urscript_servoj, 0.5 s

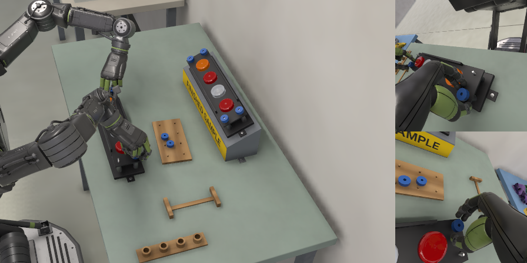R joints 136 30 -126 116 86 -79 113, 466 -165 75, 0 0 -100, 81 -59 0, 33, tips 15 22 124, 23 70 126, 7 70 125, -10 41 62, -22 40 56. L joints 112 35 -111 74 145 -91 -94, 468 167 73, -1 1 -100, 62 78 1, 33, tips 15 -22 124, 24 -70 125, 7 -70 124, -10 -41 61, -22 -40 56. Torso joints 301. Base. Camera 211 -1257 1261, 28 66 -70, 94 -35 5
servoj([2.3660, 0.5178, -2.2011, 2.0206, 1.5086, -1.3838, 1.9800]) # right
rq_move(167) # right
set_thumb([0.015, 0.022, 0.124]) # right
set_index([0.023, 0.070, 0.126]) # right
set_middle([0.007, 0.070, 0.125]) # right
set_ring([-0.010, 0.041, 0.062]) # right
set_little([-0.022, 0.040, 0.056]) # right
servoj([1.9523, 0.6170, -1.9288, 1.2853, 2.5380, -1.5913, -1.6343]) # left
rq_move(167) # left
set_thumb([0.015, -0.022, 0.124]) # left
set_index([0.024, -0.070, 0.125]) # left
set_middle([0.007, -0.070, 0.124]) # left
set_ring([-0.010, -0.041, 0.061]) # left
set_little([-0.022, -0.040, 0.056]) # left
set_torso([0.301])
set_base([0.000, 0.000, 0.0000])

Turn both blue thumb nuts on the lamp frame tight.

servoj([2.3108, 0.8824, -2.1529, 2.0693, 1.5116, -0.9096, 0.8460]) # right
rq_move(169) # right
set_thumb([0.015, 0.023, 0.124]) # right
set_middle([0.007, 0.070, 0.126]) # right
set_ring([-0.010, 0.040, 0.066]) # right
set_little([-0.021, 0.040, 0.059]) # right
servoj([2.1546, 0.8787, -2.0762, 1.7345, 2.2995, -0.9509, -0.6716]) # left
rq_move(168) # left
set_thumb([0.015, -0.023, 0.124]) # left
set_middle([0.006, -0.071, 0.125]) # left
set_ring([-0.010, -0.041, 0.065]) # left
set_little([-0.022, -0.040, 0.058]) # left
